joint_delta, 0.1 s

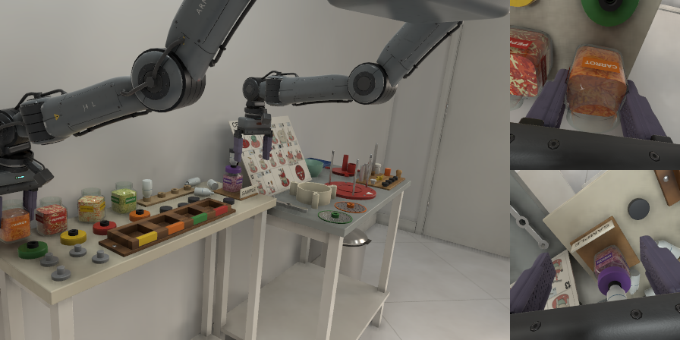R joints 30 -9 -15 57 0 -88 18, 574 -75 963, 0 0 -100, 0 100 0, 94. L joints 23 13 38 50 3 -65 -20, 498 573 879, 19 8 -98, -39 92 0, 56. Torso joints 646. Base. Camera -434 572 1220, 81 -53 -24, -53 -84 7

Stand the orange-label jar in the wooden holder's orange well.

L471476493624507413504490 B500500500
